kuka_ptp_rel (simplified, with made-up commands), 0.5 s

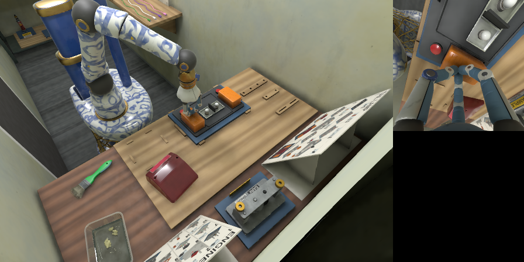R joints -6 16 33 108 -10 59 43, 401 232 860, 1 1 -100, 100 -1 1, 1, tips 0 -9 145, 7 4 145, -7 4 145. Torso joints 369. Base. Camera 949 -154 1574, -49 37 -79, 63 78 -2

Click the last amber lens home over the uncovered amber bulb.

PTP_REL {A1 -0.90, A2 4.02, A3 -1.18, A4 -1.91, A5 -2.14, A6 -0.70, A7 0.57}
GRIP(6.5)
SET_thumb({thumb_x 0.0, thumb_y -7.5, thumb_z 4.5})
SET_index({index_x 10.3, index_y 5.8, index_z 6.1})
SET_middle({middle_x -9.7, middle_y 5.8, middle_z 6.2})
